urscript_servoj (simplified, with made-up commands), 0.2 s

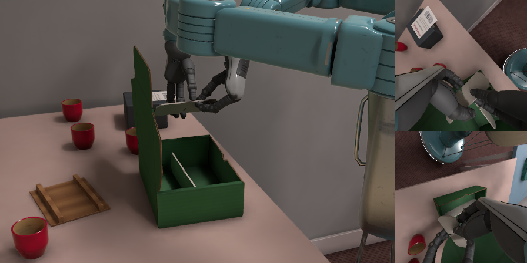R joints 105 9 -96 98 78 -56 -73, 499 99 166, 77 22 -59, -62 47 -63, 0, tips 16 40 124, 24 51 125, 4 54 125. L joints 103 10 -93 60 89 -101 19, 530 117 159, -57 47 -68, -63 27 72, 62, tips 15 -8 124, 21 -86 126, 4 -85 125. Torso joints 257. Base. Camera -68 933 525, 53 -75 -39, -82 -57 0
right: servoj([1.8373, 0.1526, -1.6774, 1.7170, 1.3616, -0.9826, -1.2749])
right: rq_move(255)
right: set_thumb([0.016, 0.040, 0.124])
right: set_index([0.024, 0.051, 0.125])
right: set_middle([0.004, 0.054, 0.125])
left: servoj([1.7967, 0.1659, -1.6268, 1.0452, 1.5605, -1.7679, 0.3238])
left: rq_move(91)
left: set_thumb([0.015, -0.008, 0.124])
left: set_index([0.021, -0.086, 0.126])
left: set_middle([0.004, -0.085, 0.125])
set_torso([0.257])
set_base([0.000, 0.000, 0.0000])

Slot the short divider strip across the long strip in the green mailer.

right: set_thumb([0.017, 0.058, 0.116])
right: set_index([0.020, 0.039, 0.119])
right: set_middle([0.004, 0.048, 0.122])
left: servoj([1.8096, 0.1301, -1.6213, 0.9731, 1.5608, -1.7816, 0.2849])
left: rq_move(89)
